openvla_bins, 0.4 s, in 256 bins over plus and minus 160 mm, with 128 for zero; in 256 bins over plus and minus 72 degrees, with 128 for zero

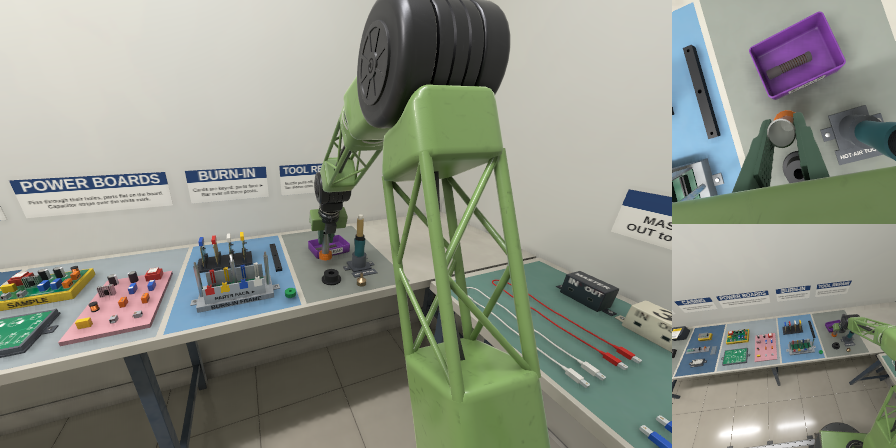R -37 61 912, -11 68 73, 97 -10 24, 25. Base. Head -10 22. Camera 1248, 0 -93 -37

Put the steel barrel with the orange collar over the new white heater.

138 66 102 128 132 130 0 128 128 128 128 128
